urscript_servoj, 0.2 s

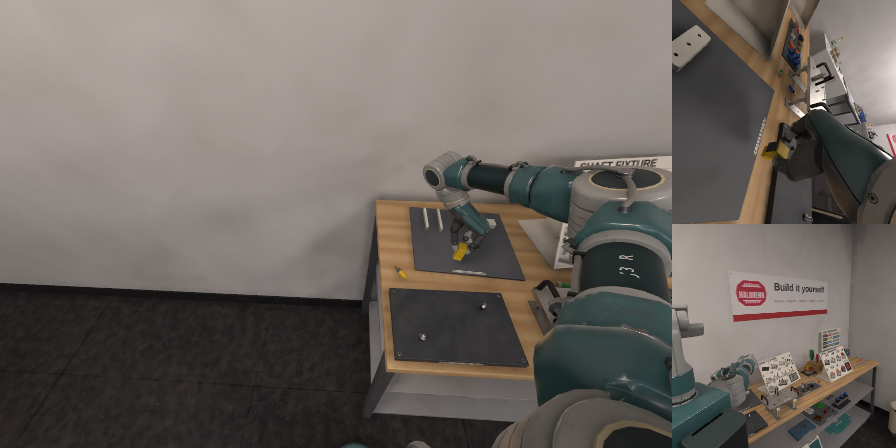R joints 84 61 -111 69 84 -104 133, 428 -492 95, -24 21 -95, -65 -76 0, 6, tips 16 32 124, 18 61 126, 6 45 62, -10 42 56, -22 42 51. Torso joints 823. Base. Head -20 47. Camera 129 -33 664, 64 -23 -73, -34 -94 0
servoj([1.4742, 1.0730, -1.9298, 1.2108, 1.4619, -1.8156, 2.3136])
rq_move(239)
set_thumb([0.016, 0.032, 0.124])
set_index([0.018, 0.061, 0.126])
set_middle([0.006, 0.045, 0.062])
set_ring([-0.010, 0.042, 0.056])
set_little([-0.022, 0.042, 0.051])
set_torso([0.823])
set_base([0.000, 0.000, 0.0000])
set_head([-0.3485, 0.8203])

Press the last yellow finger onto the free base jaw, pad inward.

servoj([1.4735, 1.0732, -1.9295, 1.2074, 1.4605, -1.8149, 2.3105])
rq_move(255)
set_thumb([0.019, 0.052, 0.117])
set_index([0.019, 0.042, 0.118])
set_middle([0.006, 0.045, 0.063])
set_ring([-0.010, 0.043, 0.056])
set_little([-0.021, 0.042, 0.051])
set_base([0.000, 0.000, -0.0002])
